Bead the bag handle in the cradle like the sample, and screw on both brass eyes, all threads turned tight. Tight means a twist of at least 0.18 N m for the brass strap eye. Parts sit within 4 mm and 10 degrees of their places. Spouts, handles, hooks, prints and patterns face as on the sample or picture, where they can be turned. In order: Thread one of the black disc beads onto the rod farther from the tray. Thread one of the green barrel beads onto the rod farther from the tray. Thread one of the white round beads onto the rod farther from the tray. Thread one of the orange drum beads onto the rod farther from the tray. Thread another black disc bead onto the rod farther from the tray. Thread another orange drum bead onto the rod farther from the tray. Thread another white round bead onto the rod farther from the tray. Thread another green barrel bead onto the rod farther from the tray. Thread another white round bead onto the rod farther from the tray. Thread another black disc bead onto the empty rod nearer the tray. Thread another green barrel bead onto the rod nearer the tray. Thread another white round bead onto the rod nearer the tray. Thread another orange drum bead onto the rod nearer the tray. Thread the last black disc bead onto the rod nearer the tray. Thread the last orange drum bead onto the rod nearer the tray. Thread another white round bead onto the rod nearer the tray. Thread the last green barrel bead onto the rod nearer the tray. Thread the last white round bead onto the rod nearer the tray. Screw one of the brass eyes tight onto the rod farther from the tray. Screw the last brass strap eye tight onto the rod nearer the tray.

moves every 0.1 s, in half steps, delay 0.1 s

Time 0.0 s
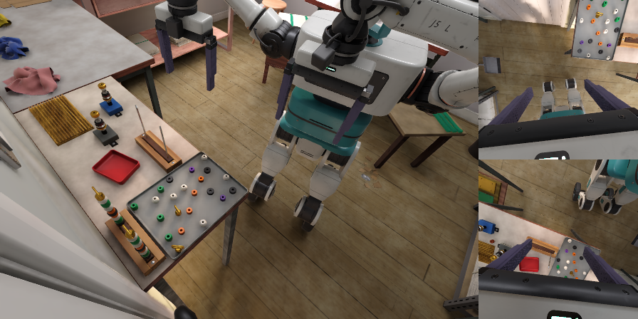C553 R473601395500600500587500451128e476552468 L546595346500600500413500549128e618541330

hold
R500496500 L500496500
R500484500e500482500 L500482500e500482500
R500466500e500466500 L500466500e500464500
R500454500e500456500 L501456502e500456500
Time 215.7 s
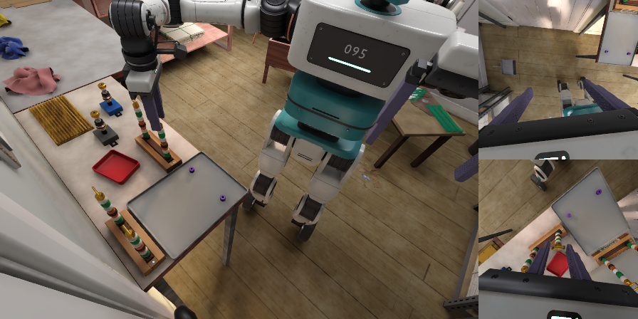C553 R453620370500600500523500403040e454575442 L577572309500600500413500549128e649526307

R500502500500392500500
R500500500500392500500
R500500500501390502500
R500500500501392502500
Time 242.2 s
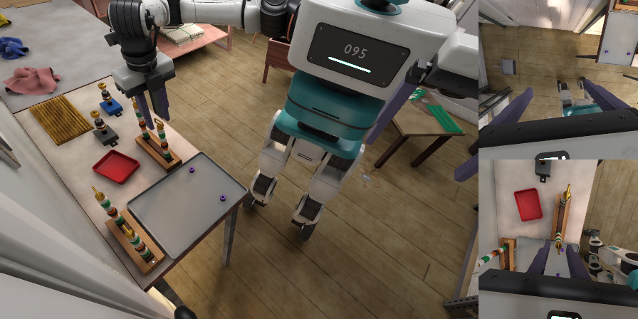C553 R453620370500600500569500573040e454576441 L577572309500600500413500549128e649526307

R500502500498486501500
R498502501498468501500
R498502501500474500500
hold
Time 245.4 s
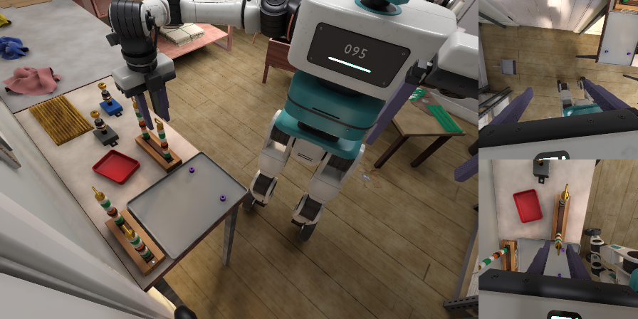C553 R453620370500600500571500570041e454576441 L577572309500600500413500549128e649526307

R511436485e495476473
R521430469e493460456
R533440450e497456442 Le499502498
R544458438e502454435
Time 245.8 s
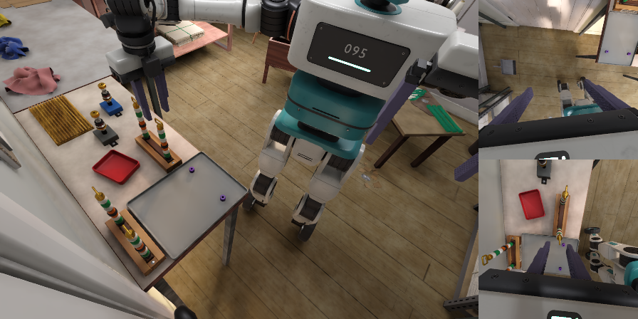C553 R456606365500600500571500570053e453568432 L577572309500600500413500549128e649526307

R549470431e504452435
R546474434e508454440
R536480447e510458454
R524486463e509468471
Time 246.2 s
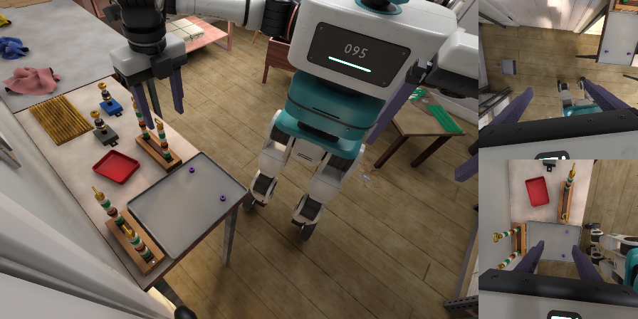C553 R466599351500600500571500571070e455558419 L577572309500600500413500549128e649526307

R511492482e505482488
R503498495
hold
hold
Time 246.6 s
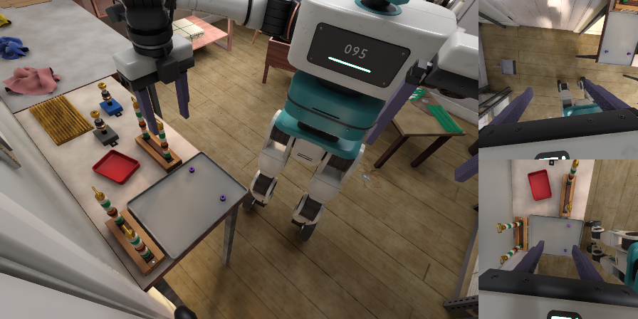C553 R468598347500600500571500570070e455556417 L577572309500600500413500549128e649526307

hold
hold
hold
hold
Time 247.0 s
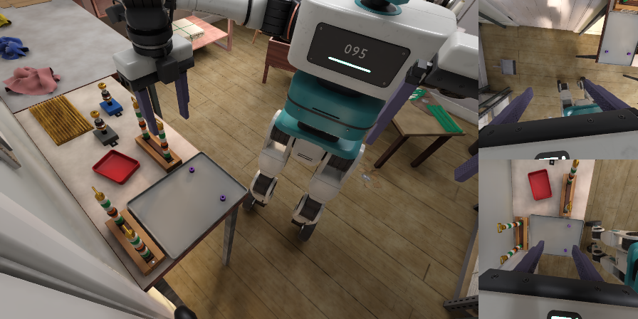C553 R468598347500600500571500570070e455556417 L577572309500600500413500549128e649526307

hold
hold
hold
hold
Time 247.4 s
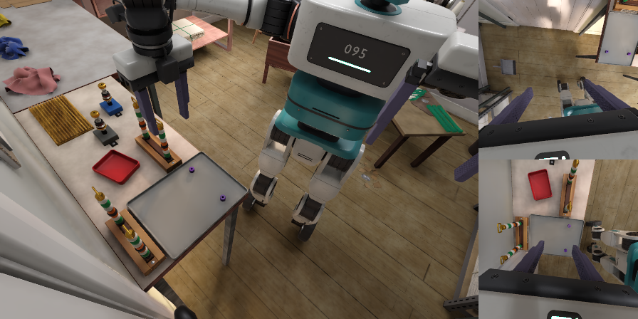C553 R468598347500600500571500570070e455556417 L577572309500600500413500549128e649526307

done
